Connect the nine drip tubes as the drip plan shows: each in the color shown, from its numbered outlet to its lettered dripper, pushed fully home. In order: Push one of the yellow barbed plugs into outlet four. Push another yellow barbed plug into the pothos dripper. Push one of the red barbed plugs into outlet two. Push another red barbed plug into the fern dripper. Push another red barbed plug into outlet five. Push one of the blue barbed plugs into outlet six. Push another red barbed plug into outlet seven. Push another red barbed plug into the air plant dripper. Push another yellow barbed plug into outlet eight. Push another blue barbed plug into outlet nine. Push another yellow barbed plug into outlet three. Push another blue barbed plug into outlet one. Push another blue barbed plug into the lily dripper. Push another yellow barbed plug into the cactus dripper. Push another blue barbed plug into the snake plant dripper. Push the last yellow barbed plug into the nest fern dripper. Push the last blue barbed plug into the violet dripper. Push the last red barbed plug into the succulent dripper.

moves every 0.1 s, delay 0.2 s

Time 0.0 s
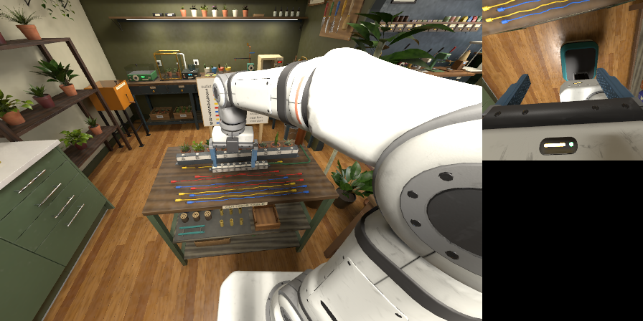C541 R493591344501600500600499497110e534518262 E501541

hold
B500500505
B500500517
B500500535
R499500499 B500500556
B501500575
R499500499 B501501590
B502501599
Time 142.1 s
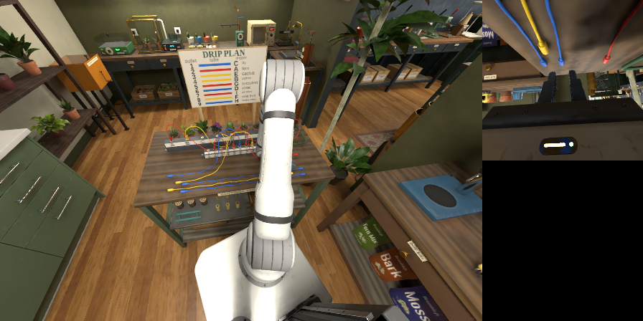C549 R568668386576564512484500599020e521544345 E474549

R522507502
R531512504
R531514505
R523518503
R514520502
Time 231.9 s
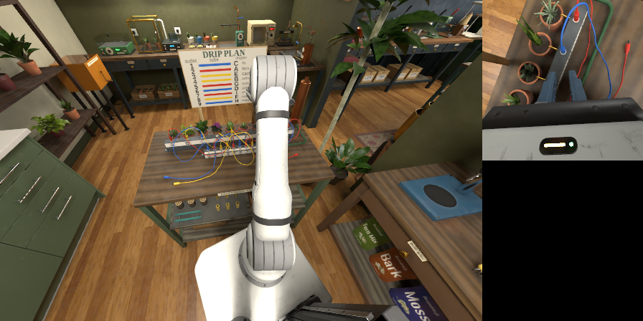C549 R533635439534589530557505418020e514537338 E474549

R454490467493504514500
R454494467493504514500
R453497467493504514500
R454499467493504514500
R453499467494504514500
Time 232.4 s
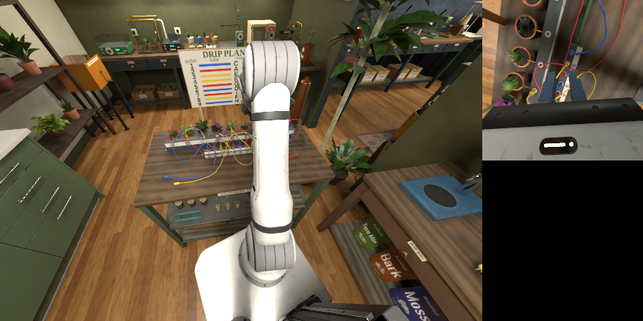C549 R511629424514597518550509414020e510530328 E474549

R453500466493504514500
R453500466493504514500
R454500467493503514500
R454500467494503514500
R454500466494504514500
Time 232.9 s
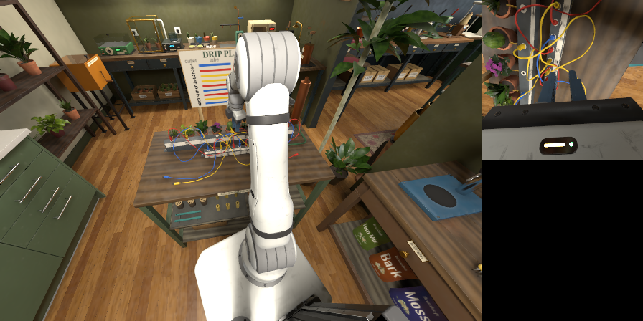C549 R487628407492599508541511410020e507526320 E474549

R453501466493504514500
R453503467493504514500
R454506468493504514500
R455510468494504514500
R456515468494503514500
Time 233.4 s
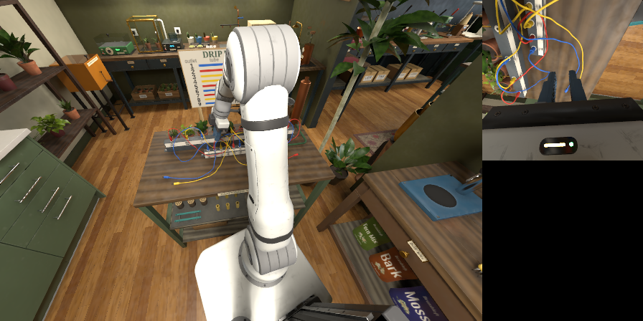C549 R464629391469595499533510406020e504524314 E474549

R457521469494503514500
R460528472493504514500
R464534474493504514500
R469540478493504514500
R473545481494504514500
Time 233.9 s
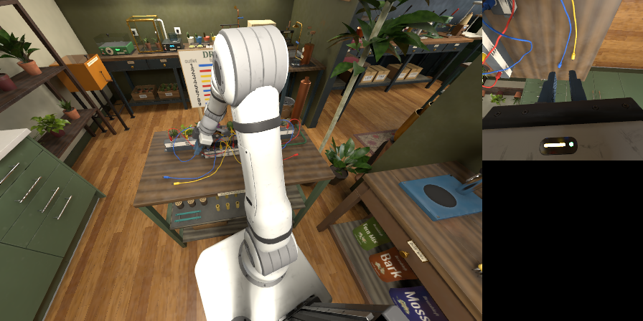C549 R442639376447585492525507403020e498526318 E474549

R477549484494504513500
R481549487494504513500
R485543489495503511500
R489535492496503509500
R494521495498502506500
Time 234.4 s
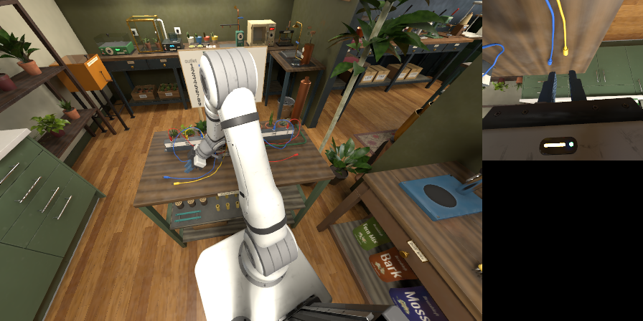C549 R430661367429569488518501402020e489540335 E474549

hold
hold
R500499499
hold
hold
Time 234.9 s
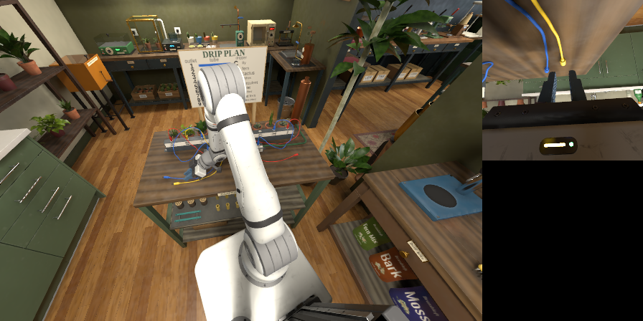C549 R428669366424564488515500401020e486544340 E474549

R490503498500499500500
R478507496
R469512495
R468514494500499500500
R477518495
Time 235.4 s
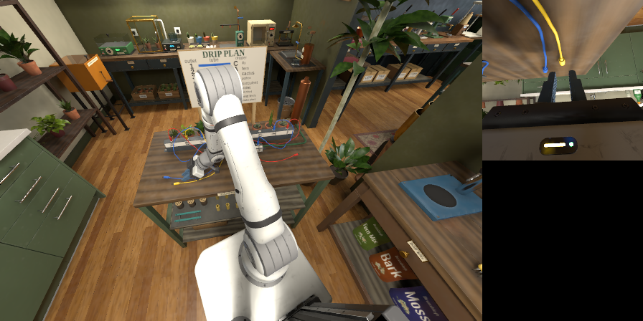C549 R422670365424564488516500401020e481547340 E474549

R486520497
R495518500
R499512500
R501506500
R500502500
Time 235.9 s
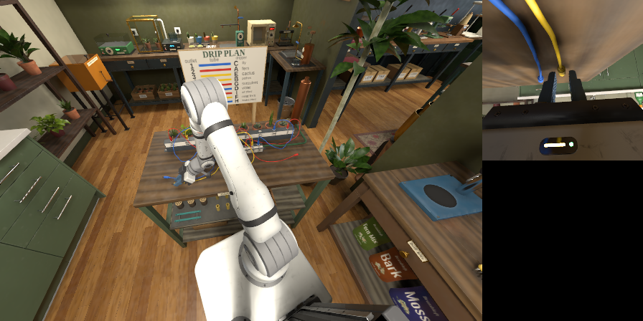C549 R413679363424564487517500401020e474554343 E474549

R500502500500500499500
hold
hold
R500502500500500499480
hold
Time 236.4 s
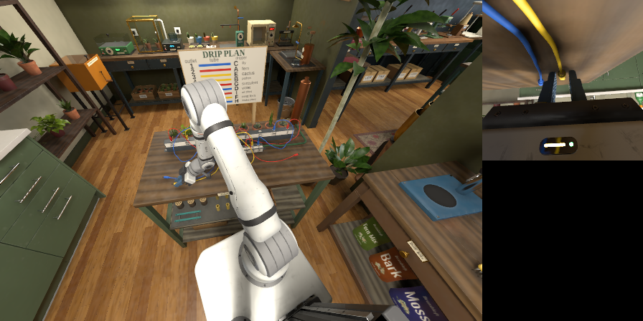C549 R413680363424564487517500401020e474554344 E474549

hold
hold
hold
hold
R500495500501500499500
R500482500502499498500
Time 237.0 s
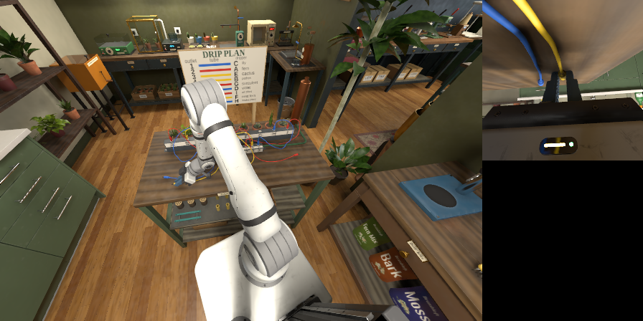C549 R413680363425564487517500401011e474554343 E474549

R503466502503498494500
R509454506505497490500
R515449511506496487500
R519448516507495485500
R522449519507495484500
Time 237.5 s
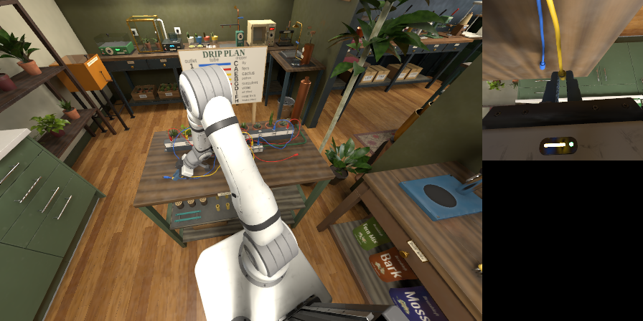C549 R416663365434574488521504402011e481540331 E474549

R524450520508496484500
R527454522507496485500
R531458525507495485500
R535465530507495484500
R539471533508495484500
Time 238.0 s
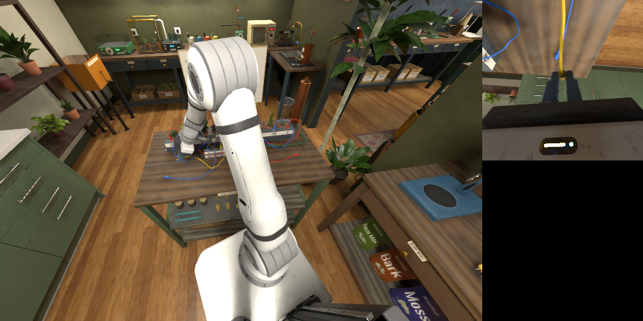C549 R429639376456590494531509405011e491527317 E474549

R542478534508496484500
R544483536507496484500
R545489537507496484500
R545494538507495484500
R546498538507495484500
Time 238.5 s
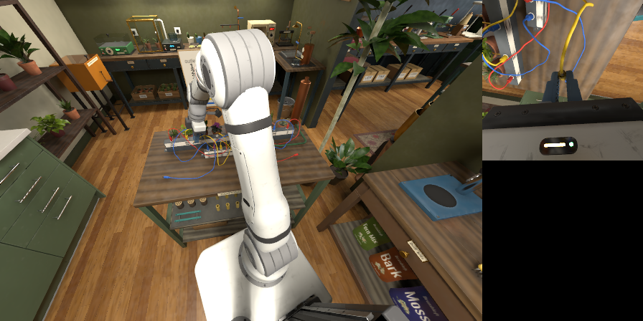C549 R450628393481598504541512409011e496526316 E474549

R546500538508495484500
R546501538508496484500
R546501538508496484500
R547501538507496484500
R547502539507495484500
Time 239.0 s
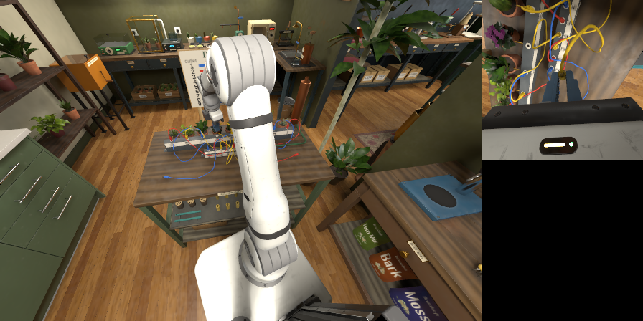C549 R473627412507598517551511414011e498529323 E474549

R546504539508495484500
R545508538508495484500
R543514538508495484500
R540522538507496484500
R533532535507496484500
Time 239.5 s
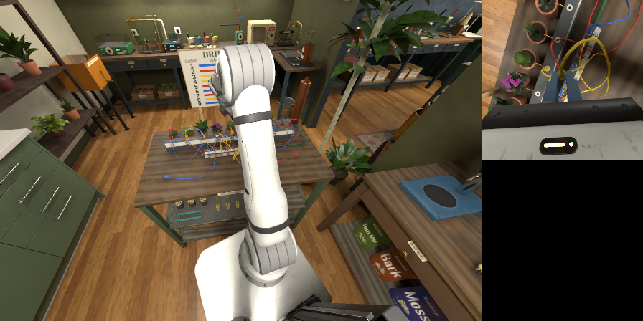C549 R496629431530590530560507420011e500535333 E474549

R524541529507495485500
R515542521507496487500
R507538514505497491500
R502527507503498495500
R501514502
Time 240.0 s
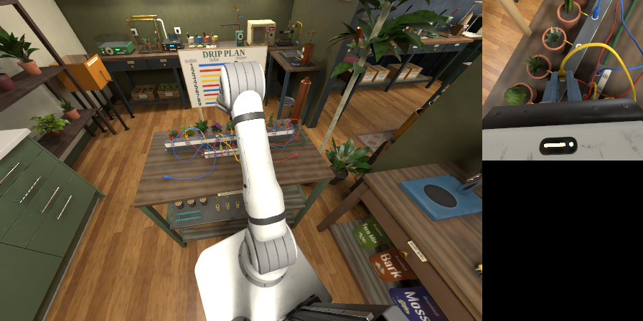C549 R507647445547578542566501425011e497547346 E474549

R501504500500500499500
hold
hold
hold
R500499499
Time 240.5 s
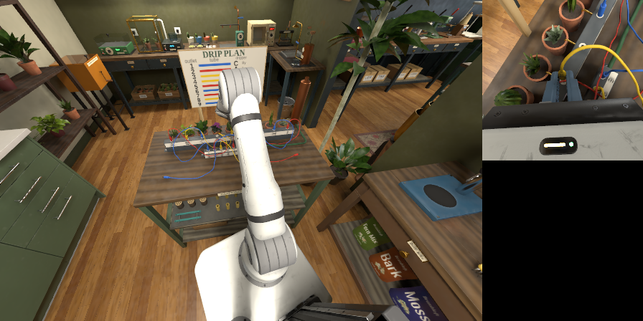C549 R507651445548576543566500425011e497549348 E474549

hold
R500501500
R500506500
R500511500
R500514500
R500515500
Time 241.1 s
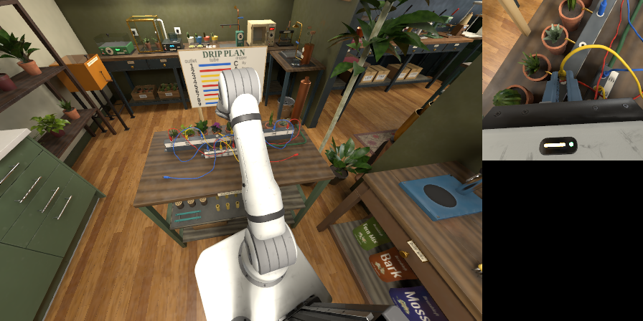C549 R507653445548576543566500425011e496550349 E474549

R500515500
R500512500
R500507500
hold
hold
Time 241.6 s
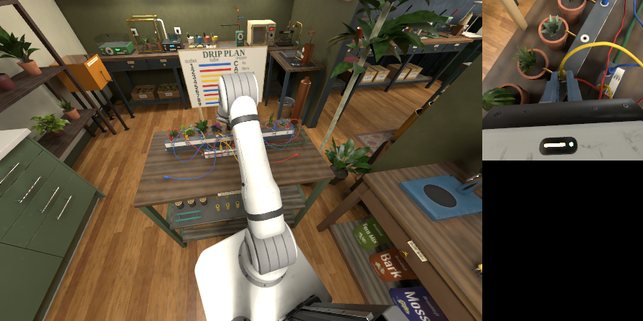C549 R507658446549576543566500425011e496553352 E474549

hold
hold
R500509500
R500514500
R500516500
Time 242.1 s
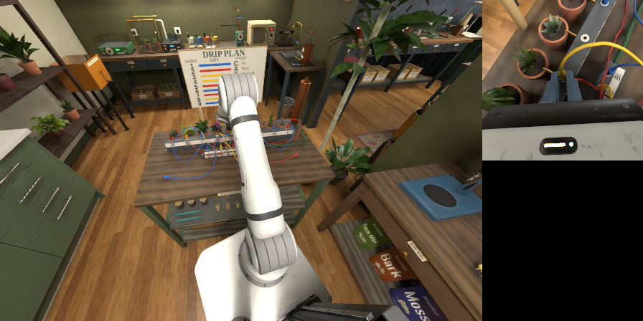C549 R507659446549576543566500425011e495553352 E474549

R500517500
R500515500
R500512500
R500508500
R500503500
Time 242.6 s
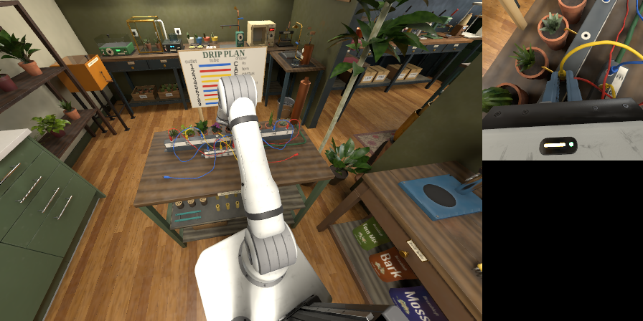C548 R506661446549575544566501425011e495555353 E474549

R500502500
hold
hold
R500502500499500500510
R500502500499500500509
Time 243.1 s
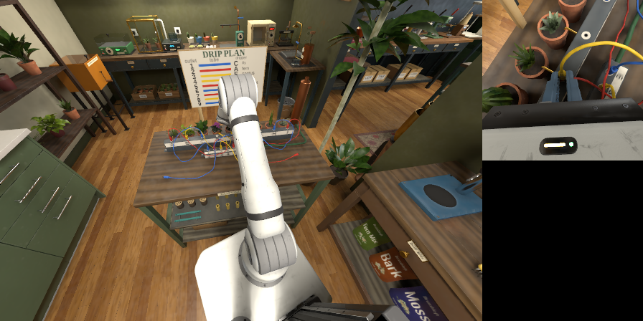C549 R506661446548576543566500425011e495554352 E474549

R500502500
hold
hold
hold
hold
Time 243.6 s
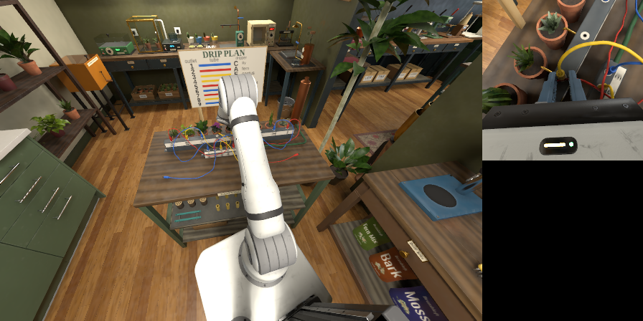C549 R507661445549576543566499425019e495554352 E474549

hold
R499499501
R499497501500500501481
hold
R500498500
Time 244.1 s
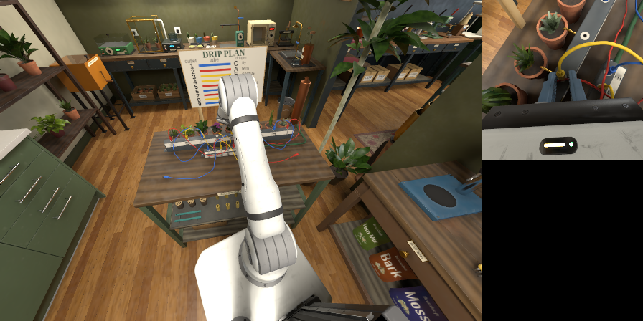C549 R507660445549576542566500425020e496554352 E474549

hold
hold
R500497499
R500494499
R500492499
R500491499
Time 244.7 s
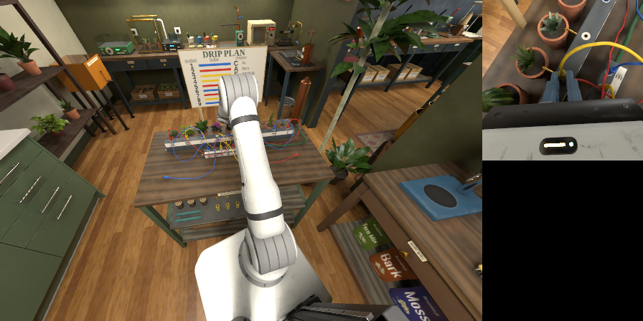C549 R507660445548577542566500425011e496553351 E474549

R500493499
R500497500
hold
hold
hold
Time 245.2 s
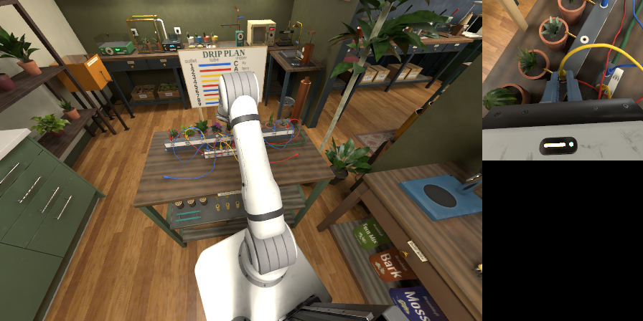C549 R507657445548577542566500425011e496552350 E474549

R503500502
R506501505
R508501507
R507500506
R504500504
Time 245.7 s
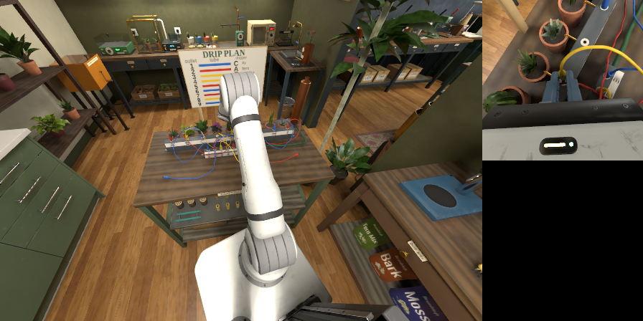C549 R508657447548577542566500425011e497553351 E474549

R501500500
R496500496
R491499492
R487500489
R485500490
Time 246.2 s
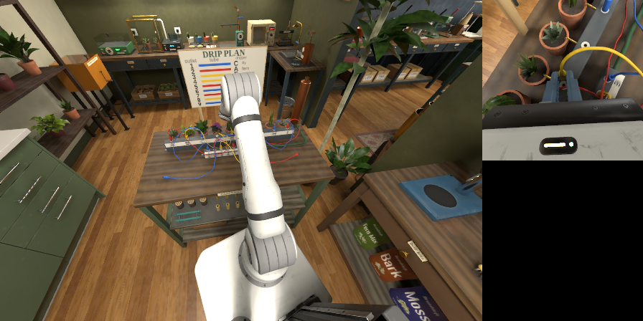C549 R508657447548577543566500425011e497553351 E474549

R484500491
R484499491
R486499492
R490500494
R500500500
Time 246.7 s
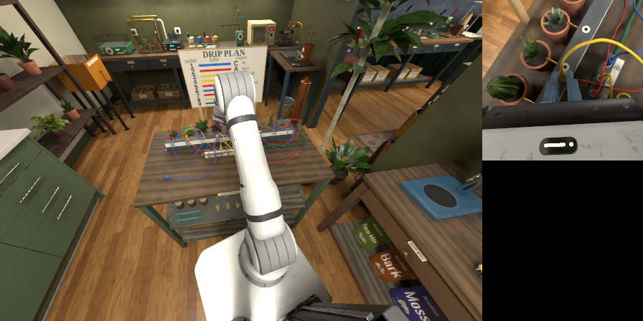C549 R500657442548577543566500425011e493551349 E474549

R510500505
R516500508
R515500508
R512499507
R510499505
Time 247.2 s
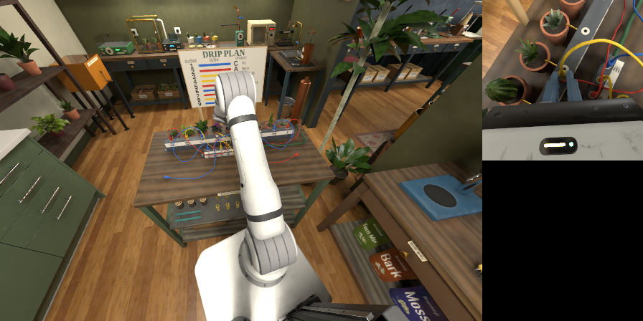C549 R504657444548577542566500425011e494552350 E474549

hold
R502500501
hold
hold
hold
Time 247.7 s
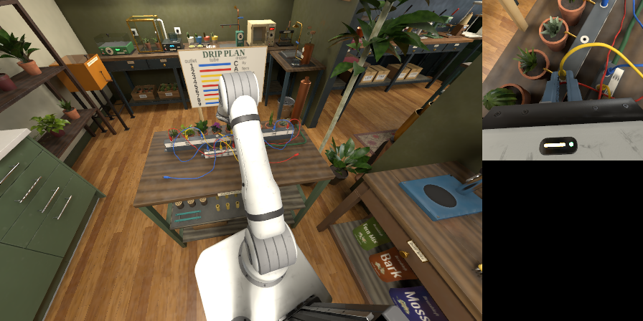C549 R507657445548577542566500425011e496552351 E474549

R500504500
R500507500
R500507500
hold
hold
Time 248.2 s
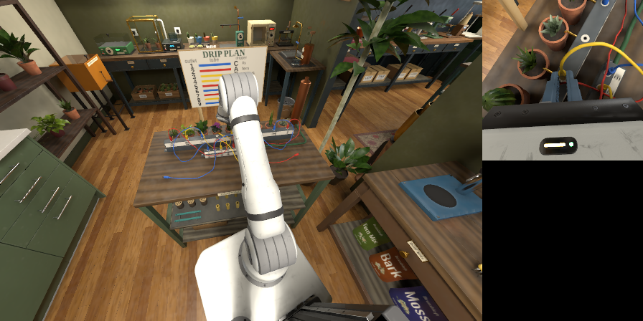C549 R507658446548576543566500425011e496553351 E474549

hold
R500497500
R500491499
R500485499
R500483499
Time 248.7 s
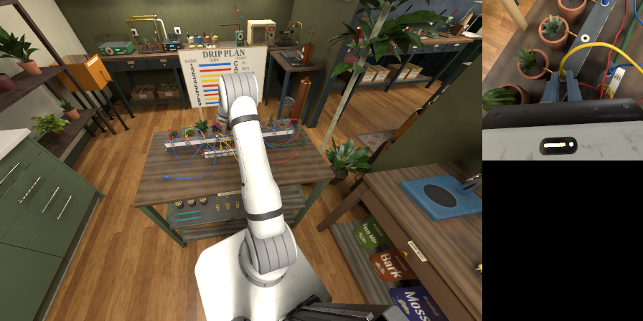C549 R507657445548577542566500425011e496552350 E474549

R498486498
R496491496
R493496494
R492501493
R494507494
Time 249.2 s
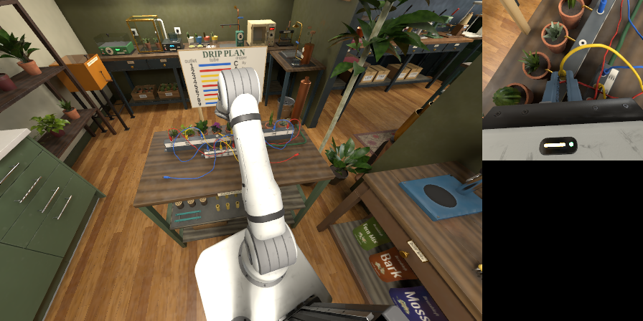C549 R505651444548577543566500425011e496549348 E474549

R497512497
R500513500
R502512502
R506507505
R510503508
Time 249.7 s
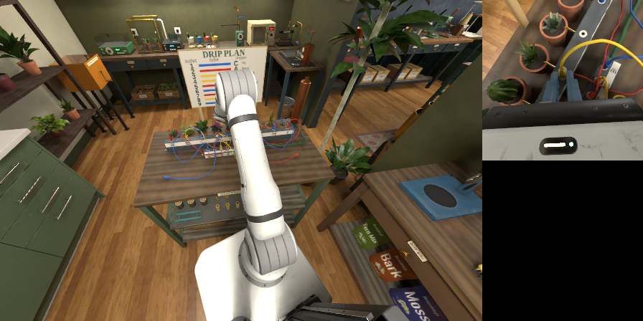C549 R504656443548577542566500425011e494551349 E474549

R513500512
R514499513
R515499513
R515499514
R515500513
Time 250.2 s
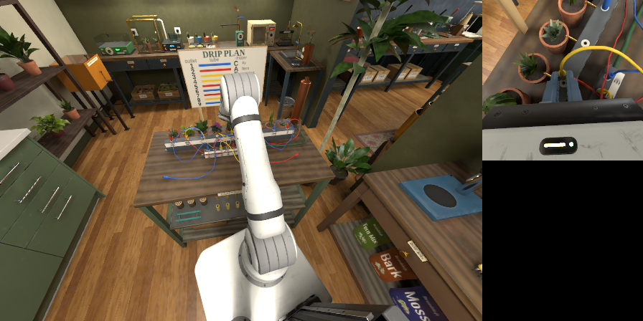C549 R510657448548577542566500425011e498553352 E474549

R514500513
R512500510
R507499507
R500500500
R493499494
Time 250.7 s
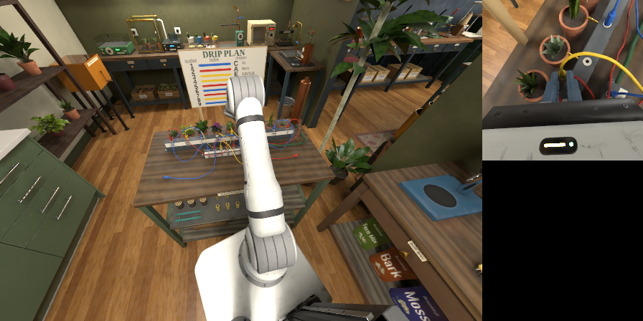C549 R516657454548577542566500425011e501556355 E474549

R487499488
R485499486
R485500486
R487499487
R489499490
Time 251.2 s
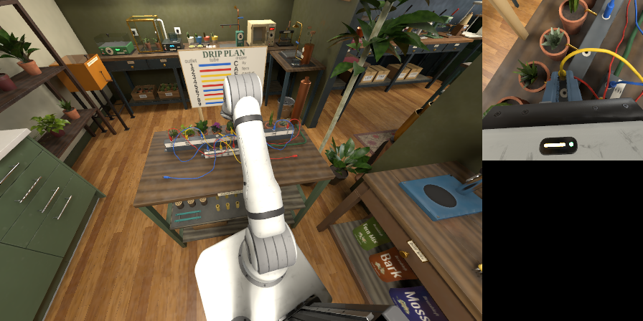C549 R510657449548577543566500425011e498554352 E474549

R492499492
R496500496
hold
hold
hold
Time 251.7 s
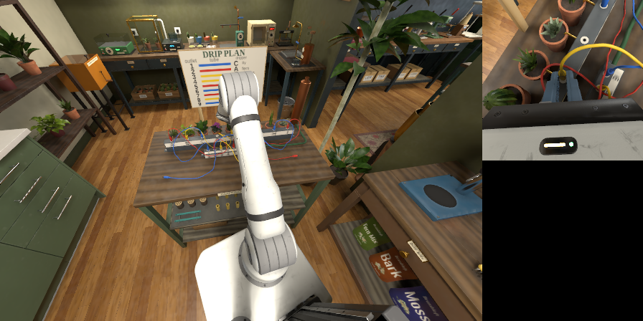C549 R507657445548577543566500425011e496552351 E474549

R500504500
R500508500
R500508500
hold
hold
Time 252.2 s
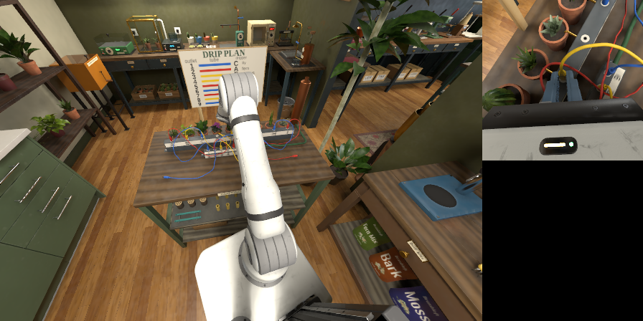C549 R507658446548576543566500425011e496553352 E474549

hold
R500509500
R500514500
R500516500
R500517500
R500514500
